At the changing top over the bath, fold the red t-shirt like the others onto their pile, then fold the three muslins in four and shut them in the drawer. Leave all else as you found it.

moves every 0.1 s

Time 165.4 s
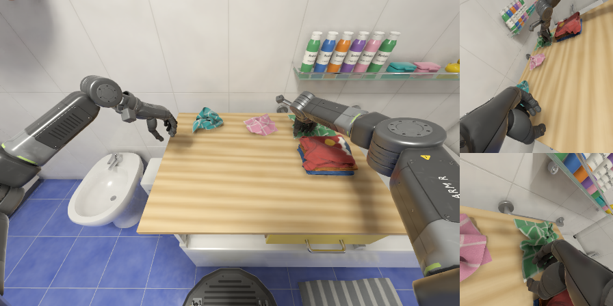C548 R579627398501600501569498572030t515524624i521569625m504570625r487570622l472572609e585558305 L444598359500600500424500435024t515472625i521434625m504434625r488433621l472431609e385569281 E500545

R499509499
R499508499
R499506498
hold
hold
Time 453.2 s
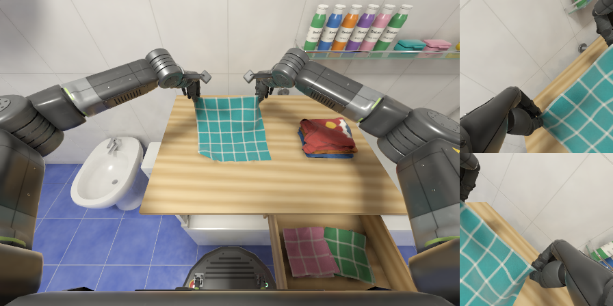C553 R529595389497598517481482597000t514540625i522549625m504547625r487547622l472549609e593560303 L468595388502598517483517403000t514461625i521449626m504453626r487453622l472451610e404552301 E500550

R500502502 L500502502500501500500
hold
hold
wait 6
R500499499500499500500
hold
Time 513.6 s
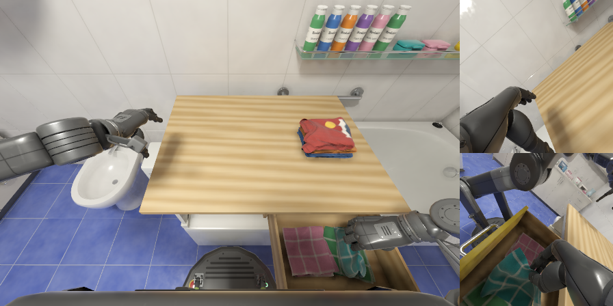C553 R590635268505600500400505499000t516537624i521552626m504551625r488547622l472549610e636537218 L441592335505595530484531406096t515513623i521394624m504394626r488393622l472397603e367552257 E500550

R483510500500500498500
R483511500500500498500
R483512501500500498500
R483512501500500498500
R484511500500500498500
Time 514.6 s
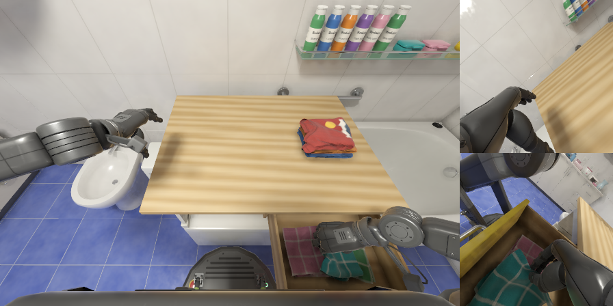C553 R573648268513599500401513499000t516537624i521552626m504551625r488547622l472549610e638549232 L441592335505595530484531406096t515513623i521394624m504394626r488393622l472397603e367552257 E500550

R486513500500500497500
R487513500500500497500
R488513500
R490511501500500498500
R492509501501500498500
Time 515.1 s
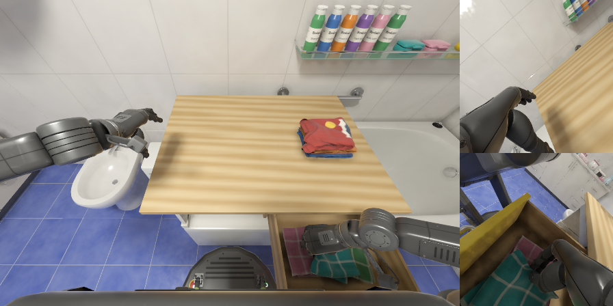C553 R568655268517599500401517499000t516537624i521552626m504551625r488547622l472549610e637558239 L441592335505595530484531406096t515513623i521394624m504394626r488393622l472397603e367552257 E500550

R494507500500500498500
R495505500500500499500
R497504500500500499500
R498502501
hold
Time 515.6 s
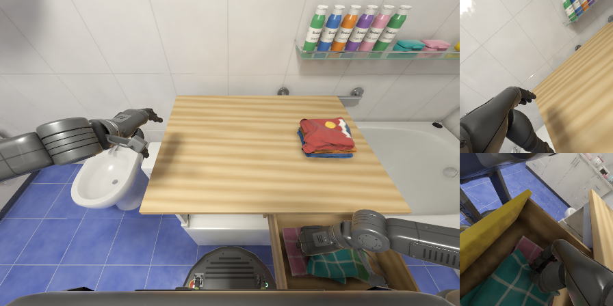C553 R566657268519598500402519499000t516537624i521552626m504551625r488547622l472549610e637561242 L441592335505595530484531406096t515513623i521394624m504394626r488393622l472397603e367552257 E500550

hold
R500500500
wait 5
R500499500
hold
hold
hold
R499498500
R497496500
R494494499500500501500
R492494499
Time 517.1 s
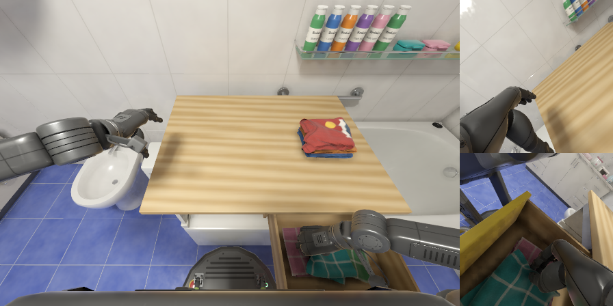C553 R565656268518598500402518499000t516537624i521552626m504551625r488547622l472549610e637561242 L441592335505595530484531406096t515513623i521394624m504394626r488393622l472397603e367552257 E500550

R491495498500500501500
R490497498
R491500498
R491502498
R491503498
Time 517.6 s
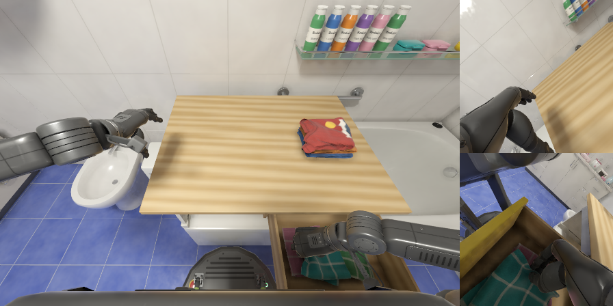C553 R560655267518598500402518499000t516537624i521552626m504551625r488547622l472549610e636564243 L441592335505595530484531406096t515513623i521394624m504394626r488393622l472397603e367552257 E500550

R491504498
R492505498
R495504499
R498502500
hold
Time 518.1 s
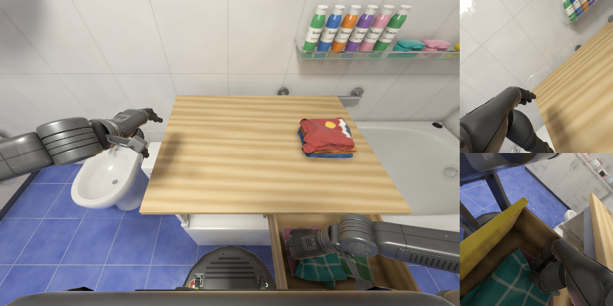C553 R557657266518598500402518499000t516537624i521552626m504551625r488547622l472549610e635567245 L441592335505595530484531406096t515513623i521394624m504394626r488393622l472397603e367552257 E500550

hold
hold
Rt500509497i500493498m500498499r500502500l500501500
Rt500502499i500501499m500504500r499508500l499505500
R500499500t499494500i500513501m500511500r500515500l499515500
Rt499491500i500513500m500513500r500516500l499518500
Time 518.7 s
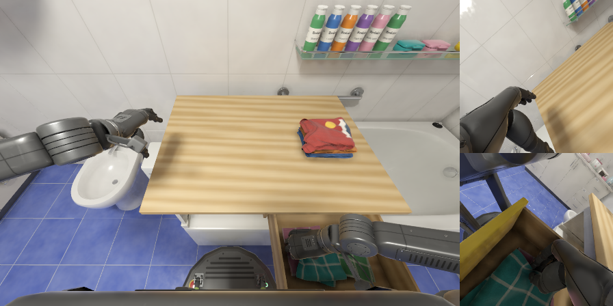C553 R557657266518598500402518499008t515535624i521558626m504558625r487557622l471558610e635567245 L441592335505595530484531406096t515513623i521394624m504394626r488393622l472397603e367552257 E500550

Ri500512500m500511500l500513500
Rm500505500r500506500
Ri500501499l501502500
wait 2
R499499501
R499498501
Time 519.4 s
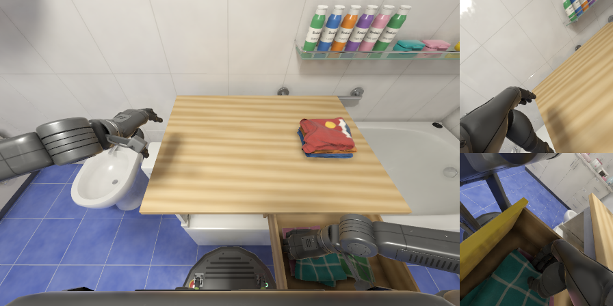C553 R557657266518598500402518499022t515528624i521565625m504565625r487566622l472568610e635567245 L441592335505595530484531406096t515513623i521394624m504394626r488393622l472397603e367552257 E500550

hold
R500498500
R500498500
hold
hold
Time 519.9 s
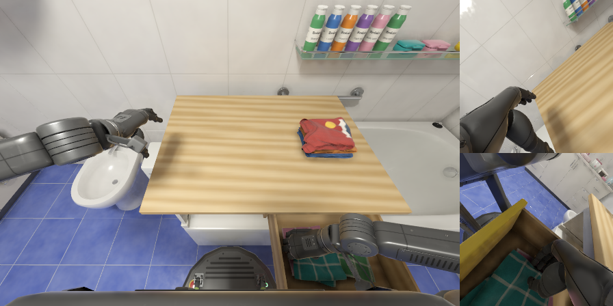C553 R557656266518598500402518499022t515528624i521565625m504565625r487566622l472568610e635567245 L441592335505595530484531406096t515513623i521394624m504394626r488393622l472397603e367552257 E500550

hold
R500497500t500496500i500505500m500505500r500505500l500505500
R500493500500500501500
R500487500500500502500
R501482501500500503500
R502475501500501504500
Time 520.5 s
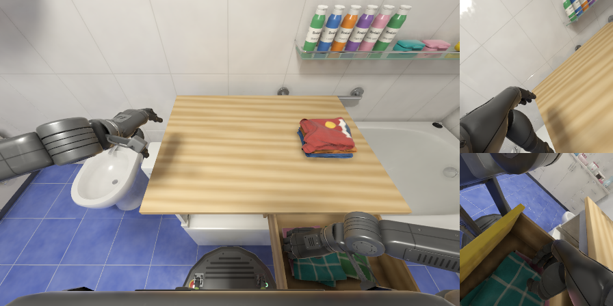C553 R557652266515599500401515499031t515524624i521570625m504570625r487571622l472573610e636564243 L441592335505595530484531406096t515513623i521394624m504394626r488393622l472397603e367552257 E500550

R504470500500502505500
R508466500500503506500
R512465499500503508500
R515469499500504508500
R517475499500504508500
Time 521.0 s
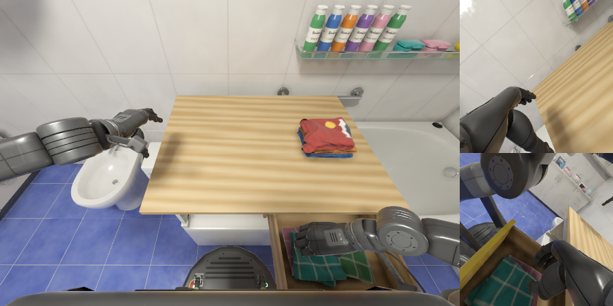C553 R560637265505600500400505503031t515524624i521570625m504570625r487571622l472573610e638547230 L441592335505595530484531406096t515513623i521394624m504394626r488393622l472397603e367552257 E500550

R517481499501506508500e496473468
R518487498501507508500
R519489497502508508500
R520490496502509507500
R520491495502509507500
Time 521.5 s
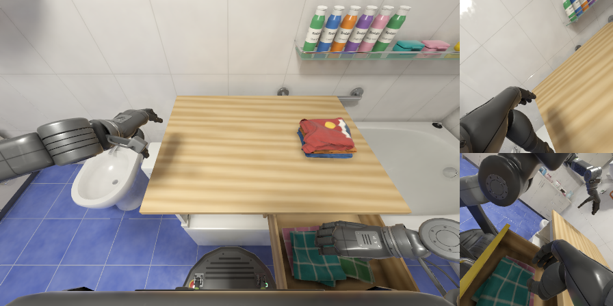C553 R570628264490599504402490516031t515524624i521570625m504570625r487571622l472573610e635535214 L441592336505595530484531406096t515513623i521394624m504394626r488393622l472397603e367552257 E500550

R521492494502509508500
R522493493502508508500
R524493493502508508500
R525494492502508508500
R525495491502509508500
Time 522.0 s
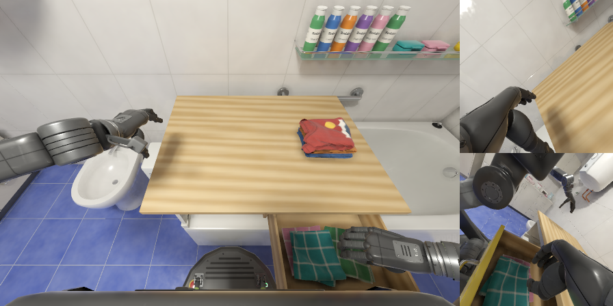C553 R581625261477597510408475530031t515524624i521570625m504570625r487571622l472573610e629533197 L441592336505595530484531406096t515513623i521394624m504394626r488393622l472397603e367552257 E500550

R526496491502509507500e485508471
R526497491501508507500e486512472 Le500497500
R522498492501506506500e489511479
R518499493501505505500
R512500496500503503500
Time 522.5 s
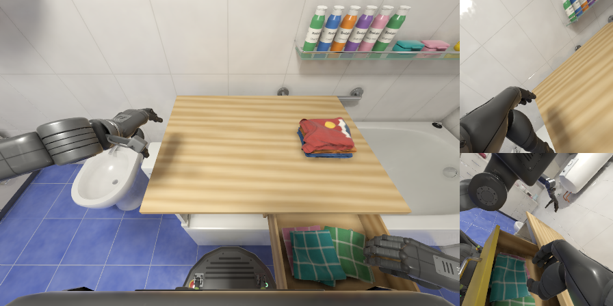C553 R593623256467593517416463541031t515524624i521570625m504570625r487571622l472573610e623537185 L441592336505595531484531406096t515513623i521394624m504394626r488393622l472397603e367551257 E500550

R508500498500502501500
hold
hold
hold
hold
R501500499500500501500
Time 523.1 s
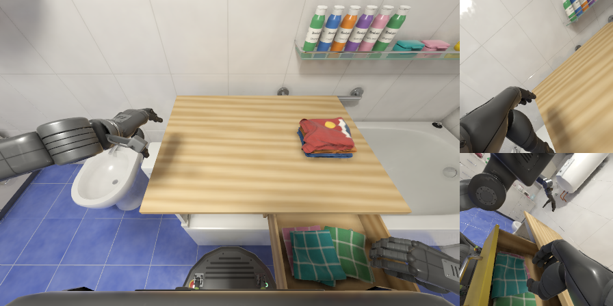C553 R595623255467593518417462542031t515524624i521570625m504570625r487571622l472573610e622537184 L441592336505595530484531406096t515513623i521394624m504394626r488393622l472397603e367551257 E500550

R502500496501501501500
R505500491502502501500
R507501486504502502500
R510502481505503503500
R512503477506503504500
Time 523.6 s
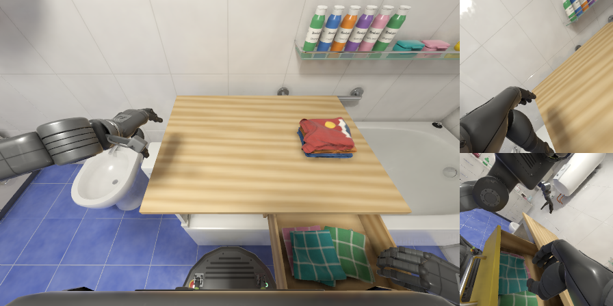C553 R598624250464591523420458543031t515524624i521570625m504570625r487571622l472573610e618539179 L441592336505595530484531406096t515513623i521394624m504394626r488393622l472397603e367551257 E500550

R513504475506504505500
R514505475507504505500
R514506475508505505500
R514506477508505504500e489513489
R513507480508504504500
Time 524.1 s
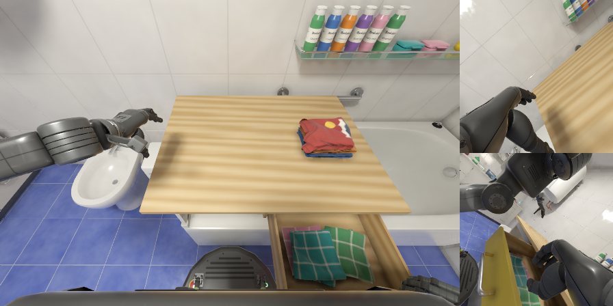C553 R605626237460583538428445542031t515524624i521570625m504570625r487571622l472573610e611546171 L441592336505595530484531406096t515513623i521394624m504394626r488393622l472397603e367551257 E500550

R513507482508503503500
R513508484508503502500
R514508485509503501500
R514508485510502500500e490525494
R514509485510502500500e489530495
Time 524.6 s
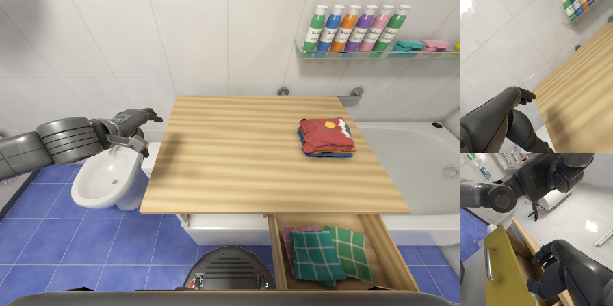C553 R612630229459574554432436536031t515524624i521570625m504570625r487571622l472573610e607556168 L441592336505595530484531406096t515513623i521394624m504394626r488393622l472397603e367551257 E500550

R513511487509502500500e492529498
R512512489509502500500
R510512491509502500500
R508514493509502501500
R505516496507502501500
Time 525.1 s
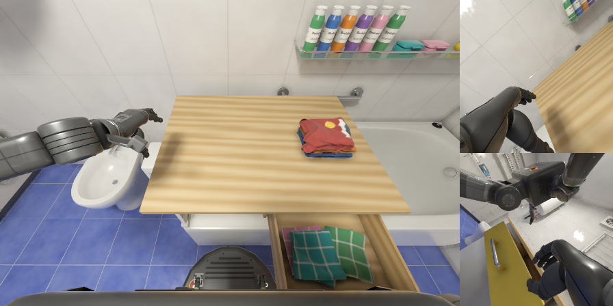C553 R618636223461563567434430527031t515524624i521570625m504570625r487571622l472573610e604570169 L441592336505595530484531406096t515513623i521394624m504394626r488393622l472397603e367551257 E500550

R503517499505502500500
R501521501
R500524503
R500527505
R501526505
